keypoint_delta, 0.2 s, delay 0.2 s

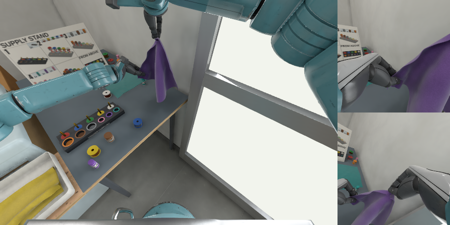R -49 169 487, -5 96 29, 7 -29 96, 0, tips 11 50 121, 18 47 123, 2 54 125. L -124 334 514, 70 60 39, 44 7 -90, 0, tips 14 -38 125, 20 -50 126, 5 -49 126. Base. Head 0 50. Camera 518, 0 77 64, 100 0 0

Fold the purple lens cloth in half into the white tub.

R498503490500499500500499500t507515493i501490495m502491496 L480470475473530496474528497t503481493i499513495m500505497 B500500500 E499500
